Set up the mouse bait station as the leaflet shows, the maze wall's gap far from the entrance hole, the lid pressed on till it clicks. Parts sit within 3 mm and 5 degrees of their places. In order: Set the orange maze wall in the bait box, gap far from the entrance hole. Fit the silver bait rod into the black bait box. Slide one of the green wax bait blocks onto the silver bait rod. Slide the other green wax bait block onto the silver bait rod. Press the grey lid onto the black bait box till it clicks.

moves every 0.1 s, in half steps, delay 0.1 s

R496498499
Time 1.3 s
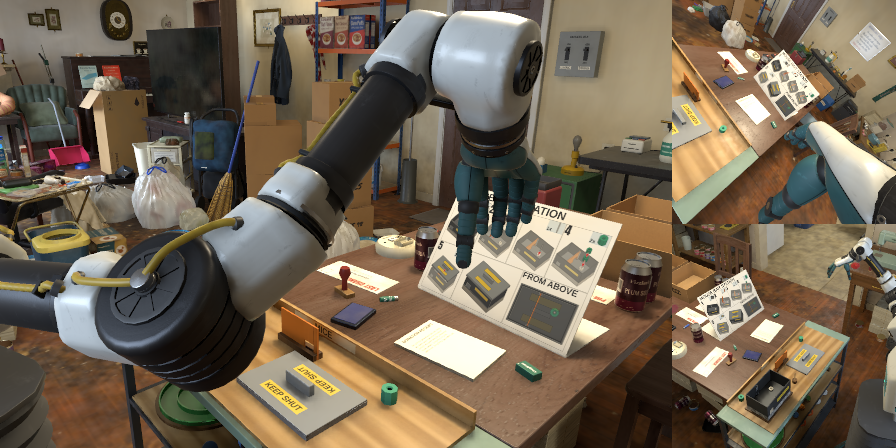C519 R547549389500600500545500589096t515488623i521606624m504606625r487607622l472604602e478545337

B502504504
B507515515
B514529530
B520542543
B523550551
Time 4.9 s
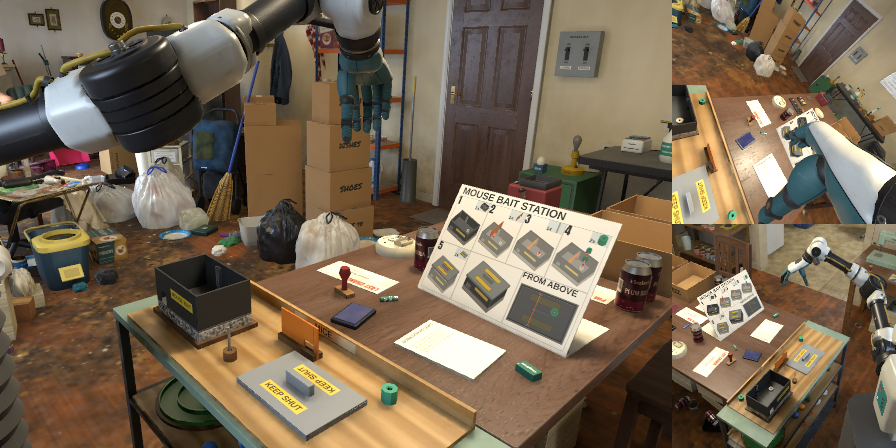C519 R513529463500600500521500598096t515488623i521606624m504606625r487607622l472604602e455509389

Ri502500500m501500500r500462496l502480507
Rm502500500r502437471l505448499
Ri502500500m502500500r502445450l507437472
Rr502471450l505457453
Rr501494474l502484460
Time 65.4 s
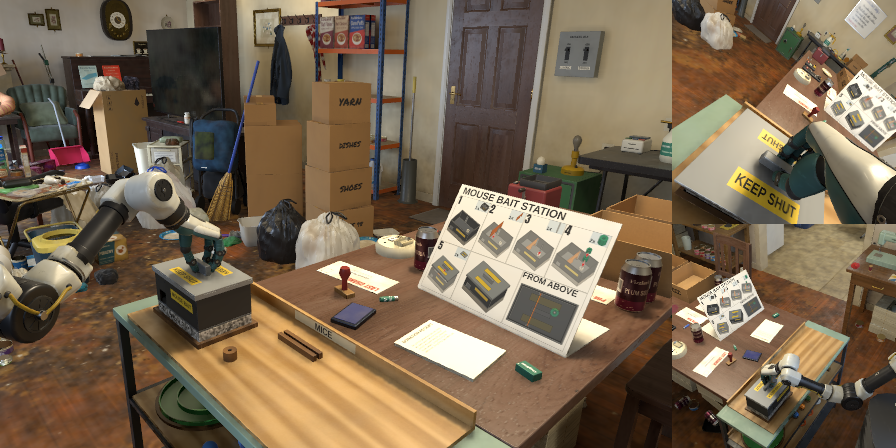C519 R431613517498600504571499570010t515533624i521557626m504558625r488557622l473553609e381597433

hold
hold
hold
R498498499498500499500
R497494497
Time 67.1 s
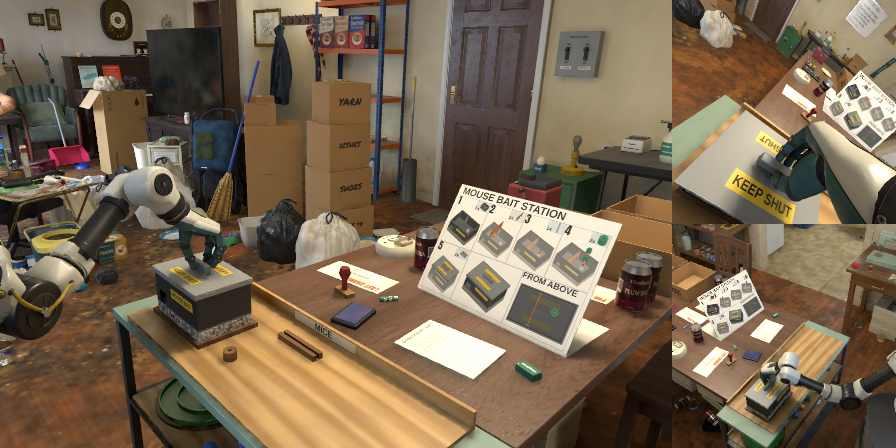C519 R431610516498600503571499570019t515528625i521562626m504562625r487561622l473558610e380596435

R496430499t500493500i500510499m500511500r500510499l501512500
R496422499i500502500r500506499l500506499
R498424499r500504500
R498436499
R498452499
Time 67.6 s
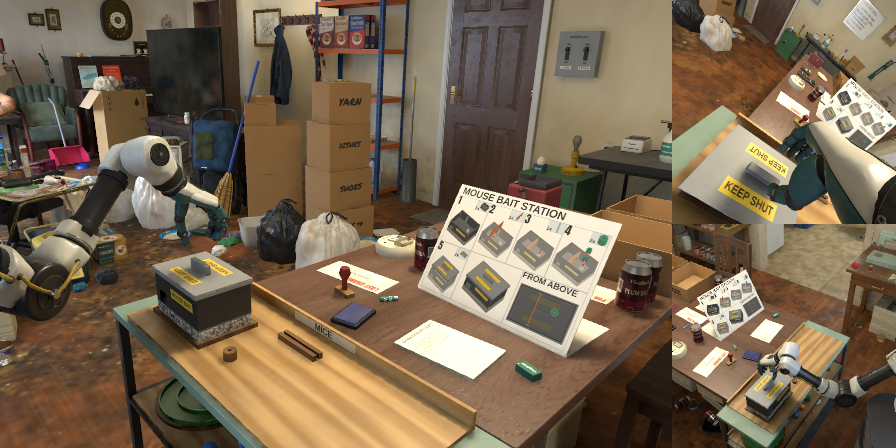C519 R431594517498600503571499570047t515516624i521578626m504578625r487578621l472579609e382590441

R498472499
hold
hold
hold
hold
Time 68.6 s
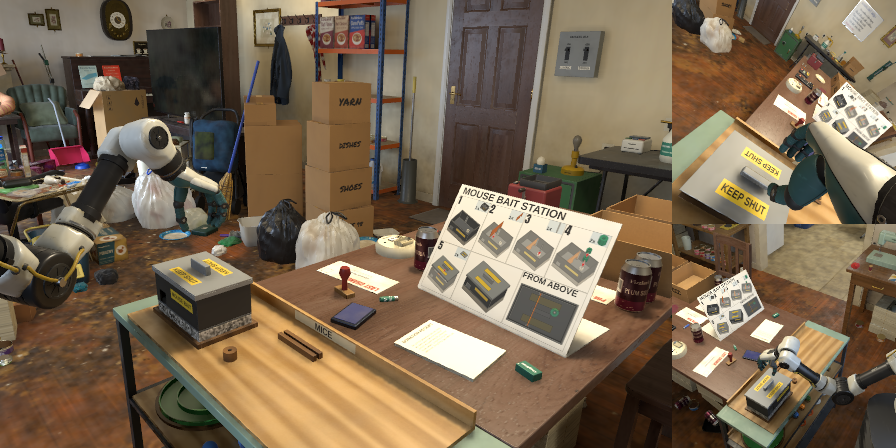C519 R431588517498600503571499570047t515516624i521578626m504578625r487578622l472580609e383587443

done
